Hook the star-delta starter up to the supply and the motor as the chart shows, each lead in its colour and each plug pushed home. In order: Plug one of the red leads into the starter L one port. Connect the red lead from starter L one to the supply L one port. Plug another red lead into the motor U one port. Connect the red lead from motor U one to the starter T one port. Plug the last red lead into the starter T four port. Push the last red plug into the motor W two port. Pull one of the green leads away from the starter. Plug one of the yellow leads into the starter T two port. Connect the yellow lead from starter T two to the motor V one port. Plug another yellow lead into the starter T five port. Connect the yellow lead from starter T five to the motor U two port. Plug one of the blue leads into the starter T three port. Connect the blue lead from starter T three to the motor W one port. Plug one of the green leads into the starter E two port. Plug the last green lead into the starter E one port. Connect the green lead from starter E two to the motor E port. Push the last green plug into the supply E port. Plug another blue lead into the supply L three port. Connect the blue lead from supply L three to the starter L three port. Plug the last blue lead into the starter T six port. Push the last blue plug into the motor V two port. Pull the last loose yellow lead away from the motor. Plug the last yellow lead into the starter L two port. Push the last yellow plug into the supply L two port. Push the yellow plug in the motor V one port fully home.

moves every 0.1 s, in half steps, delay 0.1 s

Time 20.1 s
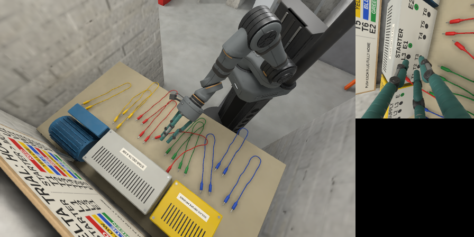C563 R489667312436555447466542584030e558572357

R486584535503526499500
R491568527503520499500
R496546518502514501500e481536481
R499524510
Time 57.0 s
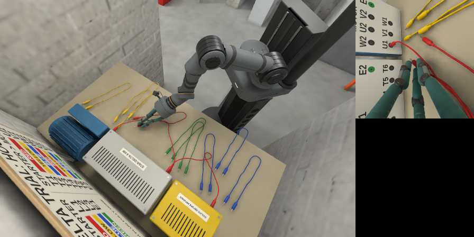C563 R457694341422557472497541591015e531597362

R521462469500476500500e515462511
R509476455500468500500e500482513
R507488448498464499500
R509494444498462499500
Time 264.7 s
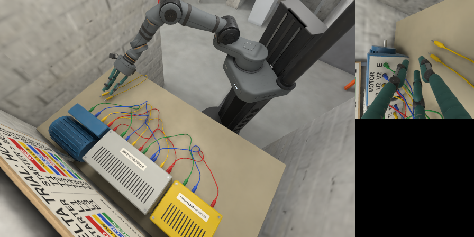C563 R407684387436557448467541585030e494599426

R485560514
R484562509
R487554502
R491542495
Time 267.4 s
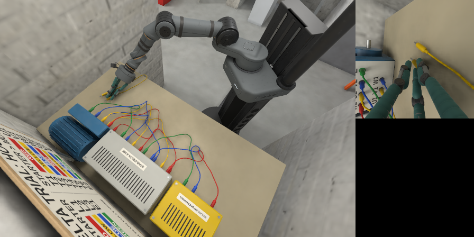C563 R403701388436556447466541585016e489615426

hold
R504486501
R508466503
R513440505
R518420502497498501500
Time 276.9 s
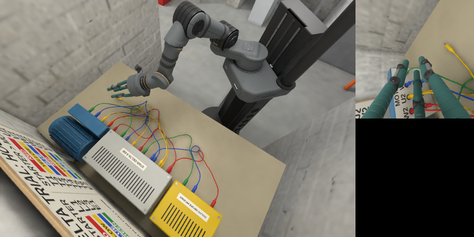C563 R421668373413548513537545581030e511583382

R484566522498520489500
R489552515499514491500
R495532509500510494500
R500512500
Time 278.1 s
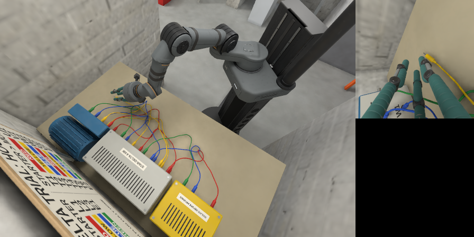C563 R418691383423557528557541571030e500599378

R494546511
R494536504
R495526502500500500494
R496514501
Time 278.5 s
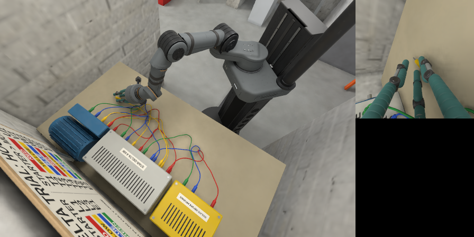C563 R416700386423557528557541571030e497606378

R500510500
R498508499498500499476
hold
hold
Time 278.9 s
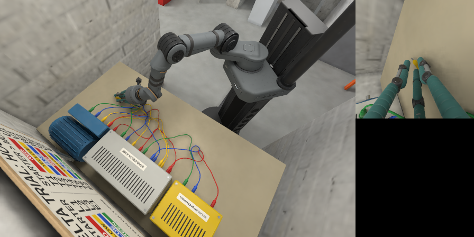C563 R417701386423557529557542571018e497607379

hold
hold
hold
R501502496
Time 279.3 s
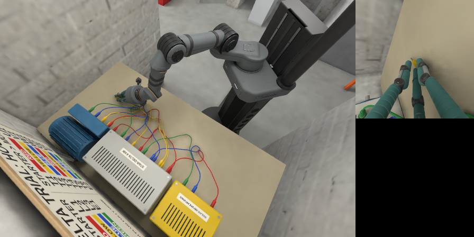C563 R416701386423557528557542571016e497607379

R514496490
R531484483
R542468481502500501500
R547458480
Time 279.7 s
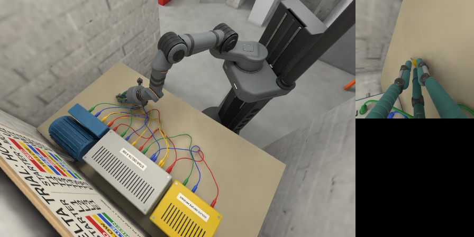C563 R421699383423557528556542571016e500602376

R538458481
R528464486e526466492
R513480492
R503492499
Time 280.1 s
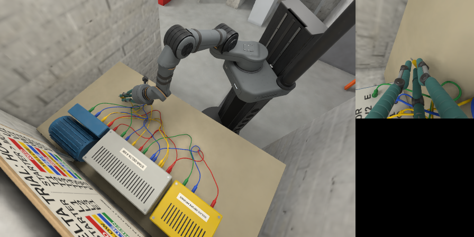C563 R429690380423557528556542571016e506595374

hold
R500500500
R502496501
R504482495499496502500
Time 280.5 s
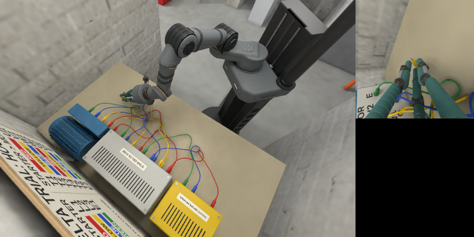C563 R429690380423557528557541571016e505595374

R507464492501492504500
R511440487502488507500
R515420482503486510500
R518406477503484510500
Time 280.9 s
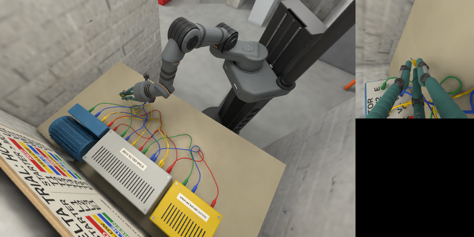C563 R430682378419554524551543575016e509589376

R520400473502480511500
R525402469502480513500e558442535
R533408460504478514500e558448528
R547422448503476510500e557450517
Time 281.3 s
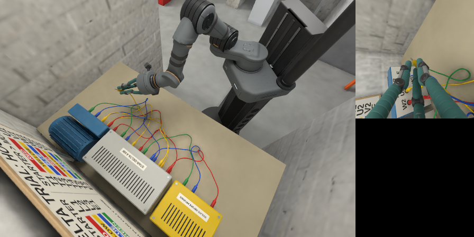C563 R436659371412546511534546582016e523572384

R556440435502476505500e556458510
R566464425501478503500
R571480421502478501500
R574492420501480498500
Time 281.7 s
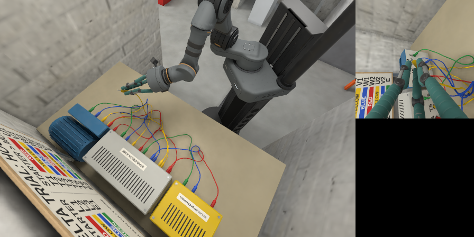C563 R449647357410542495517546587016e535564384

R575500418501480498500
R574502420501480498500
R576500420501480498500
R576500420501480498500
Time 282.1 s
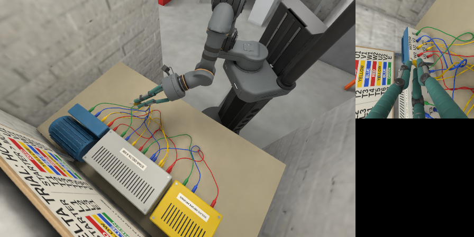C563 R466646339412544482504545589016e543562378

R576500418501480498500
R573500421501480498500e534500476
R573500421501480498500e533502477
R575500422501480498500e533502477
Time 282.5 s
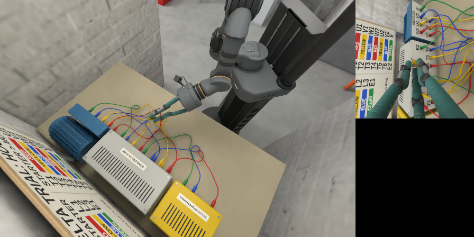C563 R483646322416545469490544589016e551562372

R578500421501478498500
R576500420501478498500
R574498420501480498500
R573500421501480498500
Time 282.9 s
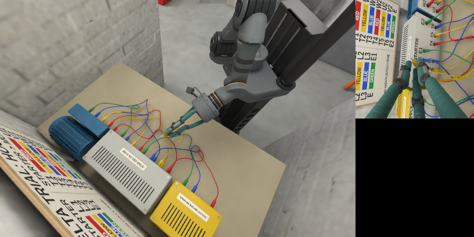C563 R498646307422546458479544587016e556562368

R575500422501478498500
R577500423501478498500
R578500421501480498500
R576508420501480498500
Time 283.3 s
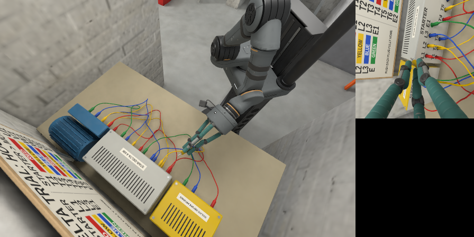C563 R515646289430547447466544583016e563563361

R571518423501478498500e519522470
R560542430503476497500e514530465
R548564440504474493500
R535580446507476492500
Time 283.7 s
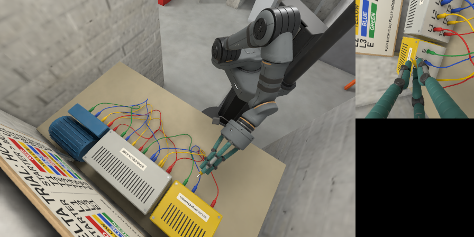C563 R530651273439549438454543578016e568567352

R522586459509480492500
R512574470507482492500
R503554478504486493500
R494534481
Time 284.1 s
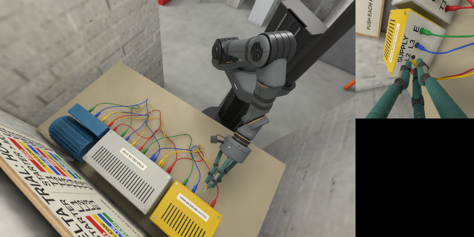C563 R536668262452555432444541572016e567577342

R489520482
R491508489
R495502496
hold
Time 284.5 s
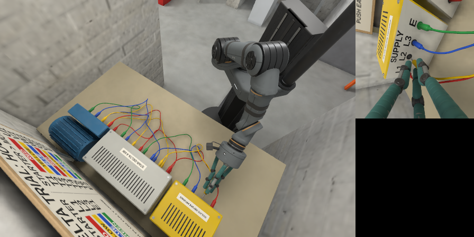C563 R535673258455557431443541571016e565581339

hold
R498502493
R496504488
R494502487
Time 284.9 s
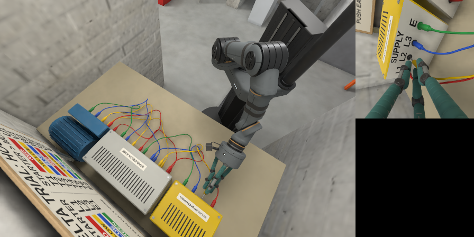C563 R534673257455557431443541571016e565581338

R493500489
R494500492
R494500492
R496500494
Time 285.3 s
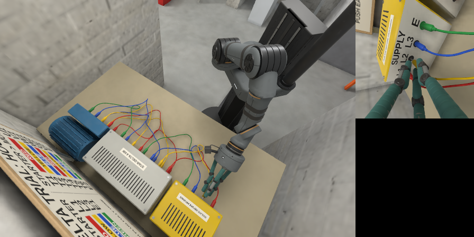C563 R533674255455557431443541571016e564582337

hold
hold
R497500497497500501500
R496498494494500504500
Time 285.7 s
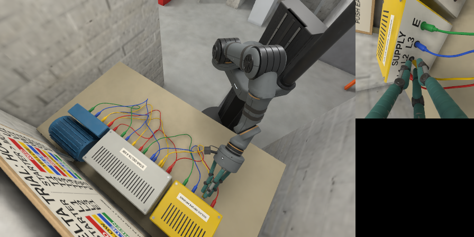C563 R533674255455557431443541571016e564582337

R496498494492500506500
R496498492492498506500
R496498492492498506500
R496496492492500506500
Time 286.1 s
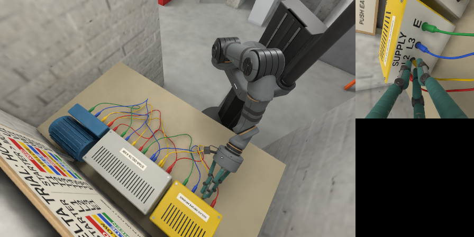C563 R532674254453552428441543569016e564584336

R496496492492500506500
R495496490492500506500
R490496486
R486496480
